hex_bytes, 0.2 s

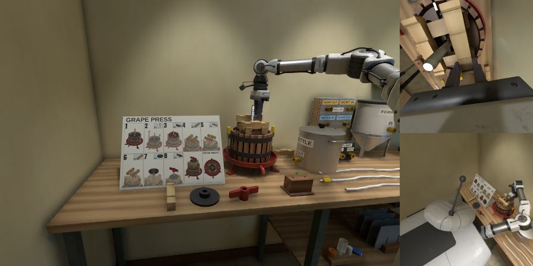R 287 149 905, 0 100 2, -13 -2 99, 27. Base. Camera 407, 0 26 97, 100 -1 0

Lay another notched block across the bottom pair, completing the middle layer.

7FE7FF8527F37E4800FF1800800800
